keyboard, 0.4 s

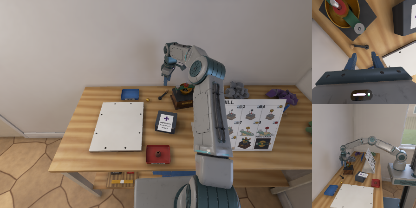R 72 629 750, -5 100 2, -45 -1 -89, 44. Base. Head -3 49. Camera 801, 0 75 66, 100 0 0

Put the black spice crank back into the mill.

> a32 f67 w3 q46 j1
